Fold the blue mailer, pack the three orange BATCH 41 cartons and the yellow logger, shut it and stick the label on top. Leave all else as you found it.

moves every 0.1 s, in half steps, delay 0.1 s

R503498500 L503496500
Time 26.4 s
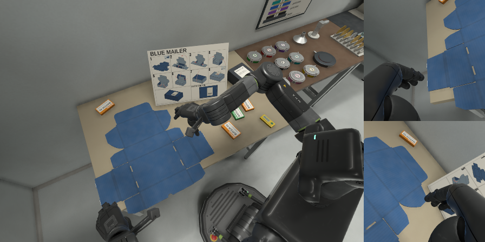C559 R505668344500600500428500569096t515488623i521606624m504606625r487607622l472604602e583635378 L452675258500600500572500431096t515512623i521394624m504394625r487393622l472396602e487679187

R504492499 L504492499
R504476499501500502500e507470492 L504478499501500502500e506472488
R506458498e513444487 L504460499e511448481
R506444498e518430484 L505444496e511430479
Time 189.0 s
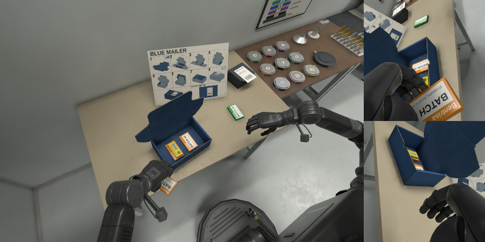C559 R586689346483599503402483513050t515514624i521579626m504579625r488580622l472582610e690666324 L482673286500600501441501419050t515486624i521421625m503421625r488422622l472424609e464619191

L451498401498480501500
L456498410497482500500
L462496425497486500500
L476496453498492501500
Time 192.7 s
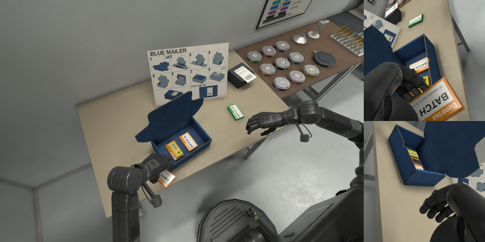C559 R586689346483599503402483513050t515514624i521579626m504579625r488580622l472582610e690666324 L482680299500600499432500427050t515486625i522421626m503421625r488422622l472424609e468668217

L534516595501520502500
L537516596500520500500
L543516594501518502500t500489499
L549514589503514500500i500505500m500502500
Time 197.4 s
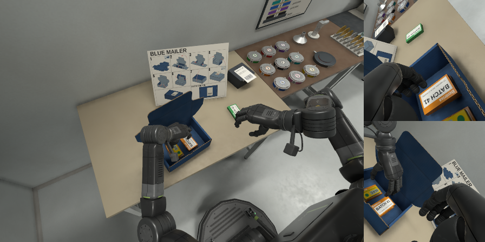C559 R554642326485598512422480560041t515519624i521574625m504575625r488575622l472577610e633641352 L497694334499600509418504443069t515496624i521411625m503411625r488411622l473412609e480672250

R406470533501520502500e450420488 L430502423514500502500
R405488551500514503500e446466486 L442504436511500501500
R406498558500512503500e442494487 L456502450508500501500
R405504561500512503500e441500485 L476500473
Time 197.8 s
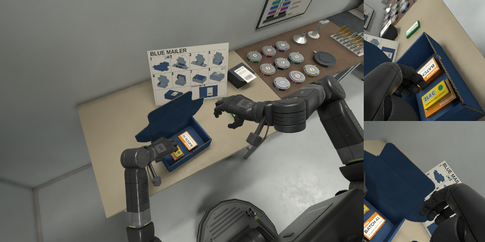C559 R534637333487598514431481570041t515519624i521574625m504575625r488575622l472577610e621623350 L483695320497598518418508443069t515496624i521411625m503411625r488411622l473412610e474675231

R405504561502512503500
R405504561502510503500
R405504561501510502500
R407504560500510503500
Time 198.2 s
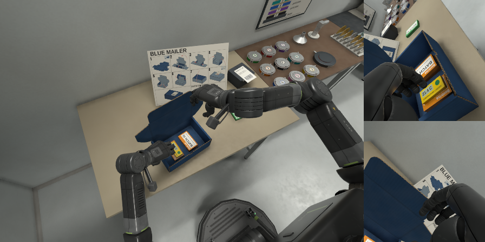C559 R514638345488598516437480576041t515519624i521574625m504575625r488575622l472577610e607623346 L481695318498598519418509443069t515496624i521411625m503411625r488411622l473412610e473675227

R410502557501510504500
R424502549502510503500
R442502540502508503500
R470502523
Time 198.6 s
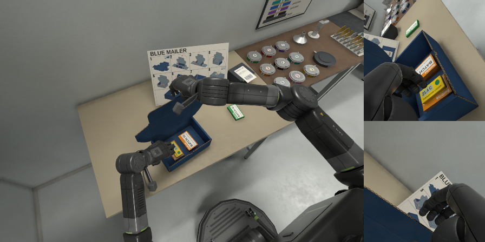C559 R496638356489598517444480580041t515519624i521574625m504575625r488575622l472577610e592622338 L481695318497598519418509443069t515496624i521411625m503411625r488411622l473412610e473675227

R492500509
hold
hold
hold
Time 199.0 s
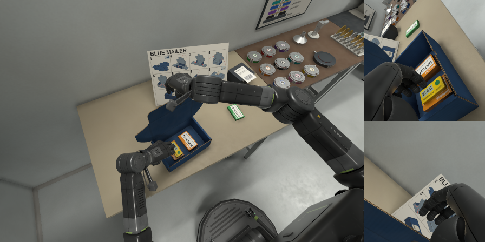C559 R493639358488598517445479580041t515519624i521574625m504575625r488575622l472577610e589622335 L481695318497598519418509443069t515496624i521411625m503411625r488411622l473412610e473675227

hold
hold
L503498500
R504496499
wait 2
R503508500t500504500i500496500m500496500r500495500l500496500e497498500 L504508499t500495500i500505500m501505500r500505500l499502500
R501518502 L504518499l499502500
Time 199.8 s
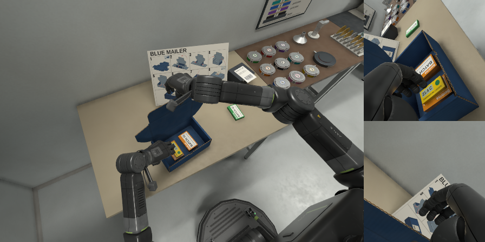C559 R493639358488598517444479580041t515519624i521574625m504575625r488575622l472577610e589622335 L481695318498598519418509443069t515496624i521411625m503411625r488411622l473412610e473675227

R502524503i500496500m500496500r500495500l500496500 L503524498t500495500i500505500m500505500r500505500l499501499
R502522503t500503500i500496500m500496500r500494500l500495500 L502522499t500495500i500505500m500505500r500505500l499498499
R501518502t500503500i500496500m500496500r500494500 L503518500i500505500m500505500r500505500l499497498
R501514502t500503500i500496500m500496500r500494500l500495500 L504514499t500496500i500505500m500505500r500505500l499495498
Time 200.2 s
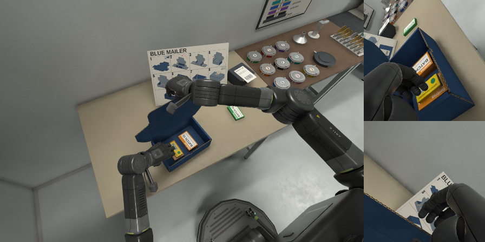C559 R493643359488598517444479580032t515523624i521569625m504570625r488568622l472572610e590624336 L481700318498598519418509443057t515490624i521417625m504417625r488417622l473418611e474677226

R501512502t499503500i500496500m500496500r500494500l500495500 L503512498t500496500i500505500m500505500r500505500l499492498
R501512502t499503500i500496500m500496500r500494500l500494500 L502512499t500496500i500505500m500505500r500505500
R501510502t500503500i500495500m500496500r500494500l500494500 L502510499t500496500i500505500m500505500r500505500
R503508500t500504500i500495500m500496500r500494500l500494500 L503508500t500496500i500505500m500505500r500505500
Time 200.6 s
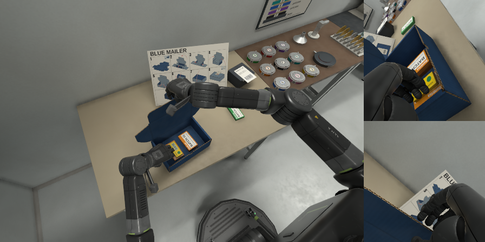C559 R493647359488598517444479580023t515527624i521564625m504565625r488560622l472565610e590626336 L481703318498598519418509443046t515485624i521424625m504424625r488424622l472412610e474678226

R503506500t500504500i500495500m500495500r500494500l500494500 L503506500t500496500i500505500m500505500r500505500
R503506500t500504500i500495500m500495500r500494500l500494500 L503506500t500496500i500505500m500505500r500505500
R503504500t500504500i500495500m500495500l500494500 L503504498t500496500i500505500m500505500r500505500
R503502500t500504500i500495500m500495500 L503502498t500496500i500505500m500505500r500505500
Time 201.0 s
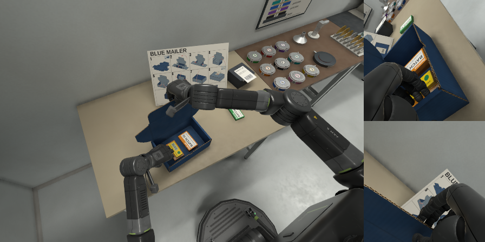C559 R493649360488598517444479580013t515531624i521558625m504559625r488553622l472557610e590627337 L481705318498598519418509443035t515480624i521430625m504430625r488430622l472410609e475679225

R503500500t500504500i500495500m500495500 L502502499t500496500i500505500m500505500r500505500
R503500500t500504500i500495500m500495500 Lt500496500i500505500m500505500r500505500
Rt500503499i500498499m500500499r500498499l500497500 L503500500t500496500i500505500m500505500r500505500
R502500499t501508497i500496498m500500499 Lt500496500i500505500m500505500r500505500
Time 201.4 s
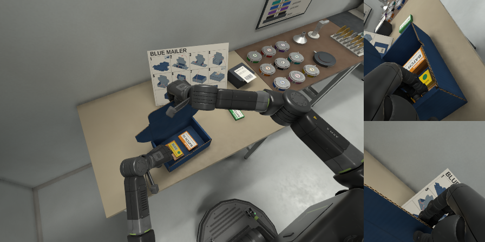C559 R493649360488598517444479580004t515535624i521553626m504553625r488551622l472554610e590627337 L481706318497598519418509443025t515476624i521436625m504436625r488436622l472410609e475679225

Rt501514495i499494497m500499499r500497499l501498499 Lt500496500i500506500m500505500r500505500
R504500499t502516494i499494497m500498499l501498499 L502498499t500495500i500506500m500505500r500505500
Rt502516495i499493497m500497499r501497499 Lt500495500i500506500m500505500r500505500
R501500502r501496498 Lt499496500i500506500m500505500r500506500
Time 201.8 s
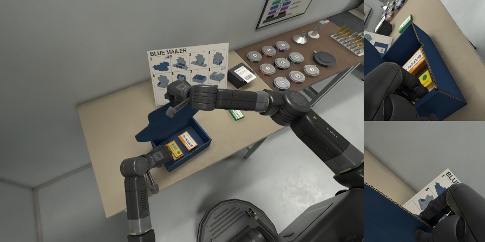C559 R492649360488598517444479580000t515537623i520551625m504552624r487551622l472552610e590627337 L481706318497598519418509443012t516471625i521443626m504443625r488442622l472410609e475679225

R492504516508502507500 L502500499t499495500i500501500m500500499r500500499
R484508528518502514500t501514495 L502502499t500497499i500504499m500501499r500502499
R485516529526502518500r501497499 L502504499t501490497i500506498m500503499r500502499
R489522521532502521500 L503504500t502485495i499510496m500506498
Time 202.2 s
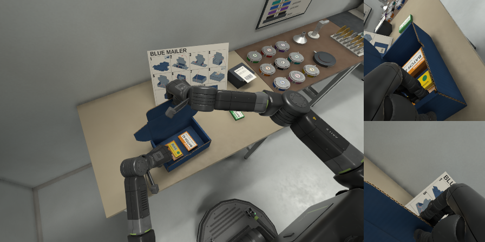C559 R490650363484596523445472579000t515537624i520551625m504551624r487551622l472553610e590628337 L481706318497598519418509443007t515468625i521446626m504444625r488444622l472410609e475679225

R494528512533502523500e519530515 Lt502483494i499510496r500503499
R498532507530502522500l502495498 Lt502483494i499511496m500505498
R501540504530502522500 L502502499500500500500
R501546504530502522500t502514495r500496498l501495498 Lr501503499
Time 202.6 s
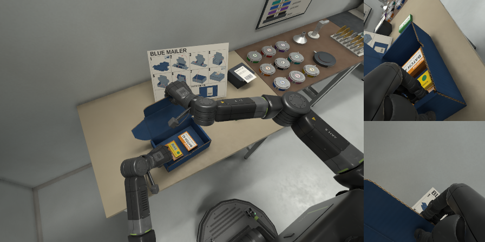C559 R488651366470585544451447570000t515538623i520552625m504552624r488552623l472555610e593633340 L481706318497598519418509443005t515467624i521448626m504446625r487445622l472410609e475680225

R501550504530502522500 Lm501505498
R501550504530502522500l500498499
R500552503531500524500
R499556506531500524500e497552490
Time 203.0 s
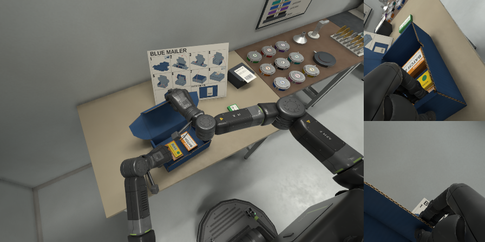C559 R487658367459568561461427556000t515539623i520552625m504552624r487551622l472552609e595642341 L481706318497598519418509444005t515467624i521448626m504446625r488445622l472410609e475680225

R496566508530500522500l500501501e488554481
R495574509530500522500l501500500e482562474
R498570507525500519500e481558472
R500548500517500512500
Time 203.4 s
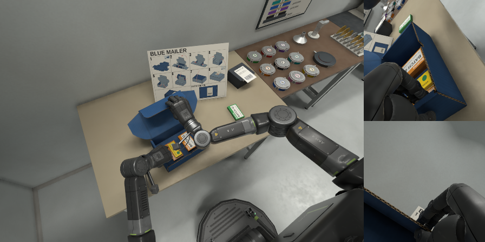C559 R486669370450546573474411537000t515538623i520552625m504552624r487551622l472552609e594653338 L481706318497598519418509444005t515467624i521448626m504446625r488445622l472410609e475680225

R515504481504500502500
R529464459491500495500
R540446444487500493500
R545452437487500493500e530474525
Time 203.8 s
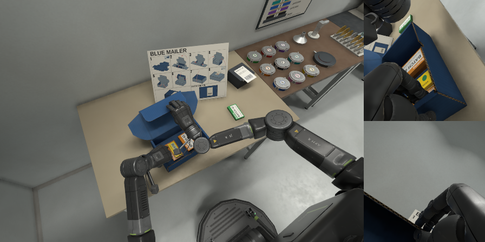C559 R488670367448539576477408532000t515538624i520552625m504553625r487551622l473552609e595656337 L481706318497598519418509444005t515467624i521448626m504446625r488445622l472410609e475680225

R550464433491500495500e523478520
R551474432494500495500e521490514 Lt503483495
R548484438e513498507
R540492451t501515494r501498499e508502504
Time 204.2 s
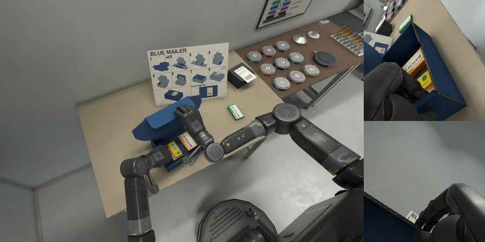C559 R496663355449545573474411537000t515538624i520552625m504553625r487551622l473552609e600652341 L481706318497598519418509444005t515467624i521448626m504446625r488445622l472410609e475680225

R526498472e504502502
hold
hold
hold
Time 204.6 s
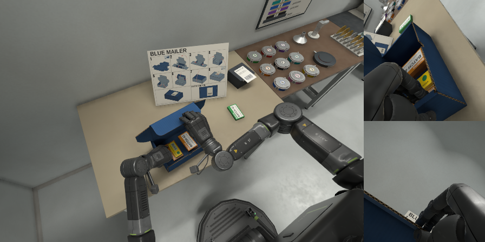C559 R502661346450546573473411538000t516538623i520552625m504552624r488551622l473552609e601652342 L481706318497598519418509444005t515466624i521448626m504446626r488445622l472410609e475680225

R503498500500500500500
hold
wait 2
R503498500500500500500
Rt500515494r500499500
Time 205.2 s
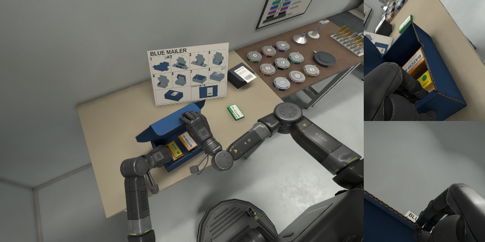C559 R501661346449546573473411537000t516538623i520552625m504552624r488551622l473552609e601652342 L481706318497598519418509444005t515467624i521448626m504446626r488445622l472410609e475680225

hold
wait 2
R506500501t500508497i500496498m500498499 L502500499t502491498i500506498m500502499r500501499
R507502499497502500500t501500500i500499500m500499500r500500499 L502496499t500501500i500501500m500501500r500501500
Rt500499500i500501500m500501500r500501500l500501500 L502494499i500499500m500499500r500499500l500499500
